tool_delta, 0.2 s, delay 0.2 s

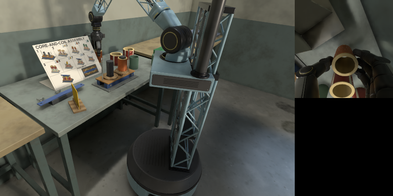R -385 495 1484, -1 100 1, -39 -1 92, 65, tips 0 -42 176, 30 34 177, 0 46 179, -30 35 177. Base. Camera 1394, 4 53 85, 100 -8 0

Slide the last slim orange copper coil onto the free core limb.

R499480394500500497486t500518496i500496499m500481497r500494499 B500500500
